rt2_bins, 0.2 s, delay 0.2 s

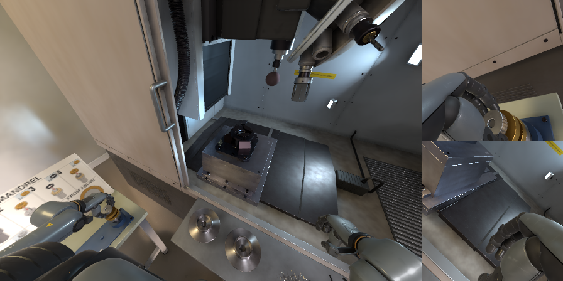R 409 -276 239, 1 -1 -100, 100 0 1, 30, tips 17 23 124, 26 70 125, 6 70 124, -15 71 121. L 238 577 137, 0 0 -100, -95 -31 0, 31, tips 18 -22 123, 26 -69 125, 6 -70 125, -14 -42 56. Base. Head 20 40. Camera 129 29 795, 72 26 -64, 34 -94 0

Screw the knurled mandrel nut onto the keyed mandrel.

0 128 128 128 128 128 128 174 128 128 128 128 128 128 128 128 128 128 128 128 128 128 128 128 128 99 210 128 128 128 128 128 128 128 128 128 128 128 128 128 128 128 128 128
